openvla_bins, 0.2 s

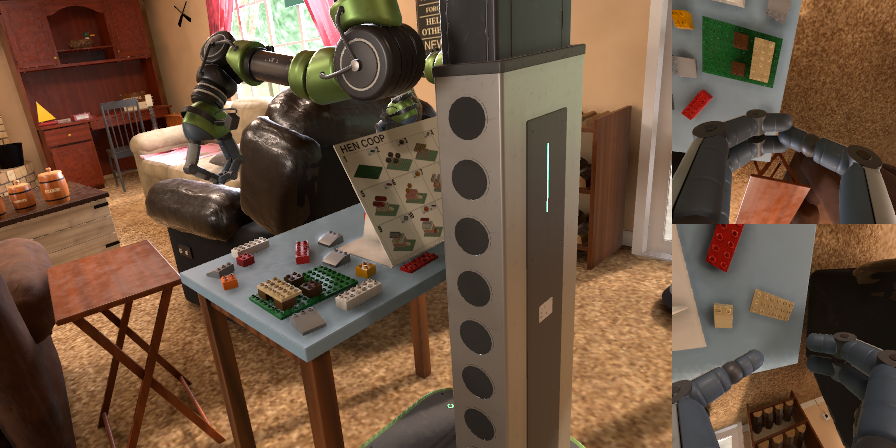R 172 -223 1438, -12 79 60, -75 -46 47, 38, tips 0 -27 129, 12 28 131, -12 28 131. L -218 -73 921, 14 96 26, -69 28 -67, 0, tips 0 4 127, 12 -2 129, -12 -2 129. Base. Camera 462, -13 -94 -33

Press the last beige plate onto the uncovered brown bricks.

123 141 142 119 183 167 85 128 125 129 128 130 128 128 130 128 99 110 107 134 133 130 0 128 128 128 128 128 128 128 128 128 128 128 128
